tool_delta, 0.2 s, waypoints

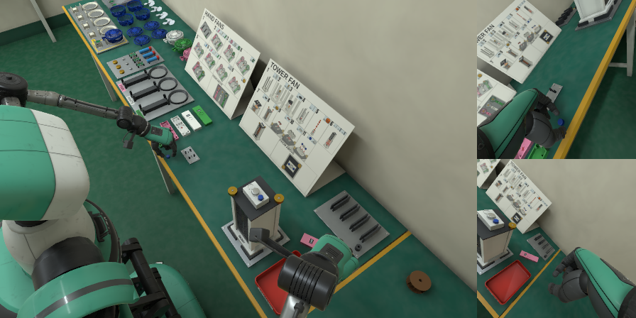R 135 653 231, 0 100 0, 67 0 74, 5, tips 15 33 125, 15 61 126, 7 43 74, -10 40 66, -21 39 60. L -307 965 783, 0 100 1, -100 0 -5, 13, tips 15 -27 124, 15 -67 126, 6 -44 74, -10 -41 66, -21 -39 60. Base. Camera 985, -3 79 61, 100 4 0

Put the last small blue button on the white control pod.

R500500500t500500500i500500500m500500500l499500499 L499500503500500500499t500500500i500500500m500500500l500500500
